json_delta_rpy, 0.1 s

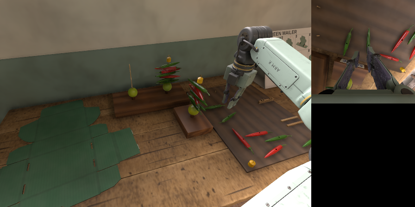R 758 -213 961, 0 0 -100, -72 -70 0, 21. Base. Camera 240 12 1357, 75 11 -65, 15 -99 0

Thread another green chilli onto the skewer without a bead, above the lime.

{"arm": {"position": {"x": -2.7, "y": -5.4, "z": -11.5}}}
